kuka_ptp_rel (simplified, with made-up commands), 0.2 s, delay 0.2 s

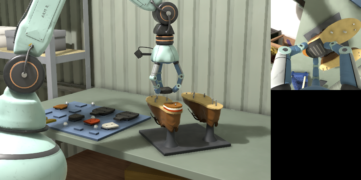R joints 39 10 108 8 54 -38, 332 -266 994, 0 0 -100, 100 -10 0, 51, tips 0 -34 146, 29 17 146, -29 16 146. Torso joints 232. Base. Camera -780 -982 1295, 78 59 -23, 60 -80 -1

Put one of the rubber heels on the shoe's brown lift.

PTP_REL {A1 0.75, A2 1.03, A3 -0.08, A4 0.21, A5 -0.88, A6 -0.97}
GRIP(36.4)
